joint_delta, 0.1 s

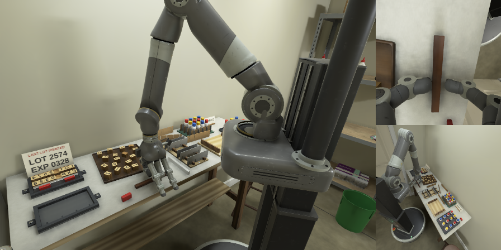R joints 6 39 3 131 -4 15 -148, 431 -9 19, -4 4 -100, -78 63 6, 19, tips 0 -23 157, 30 122 159, 0 20 160, -30 125 157. Torso joints 860. Base. Camera 186 667 571, 15 -91 -39, -98 -18 6

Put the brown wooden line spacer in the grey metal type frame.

R500507500499501492503499t500501499i500503497m500500499r500500501 B500500500
